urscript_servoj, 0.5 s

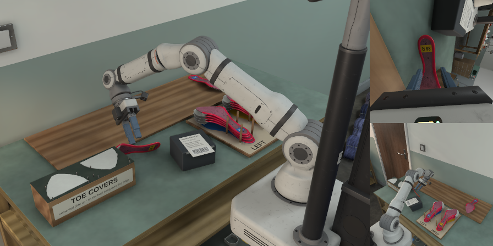R joints -16 56 65 25 103 -74, 557 237 65, -74 22 -63, -65 -2 76, 45. Torso joints 429. Base. Camera -419 921 833, 63 -59 -51, -68 -73 1
servoj([-0.2767, 0.9840, 1.1406, 0.4392, 1.7948, -1.2894])
rq_move(150)
set_torso([0.429])
set_base([0.000, 0.000, 0.0000])

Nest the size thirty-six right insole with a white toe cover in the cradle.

servoj([-0.2779, 0.9988, 1.1361, 0.4355, 1.7899, -1.2920])
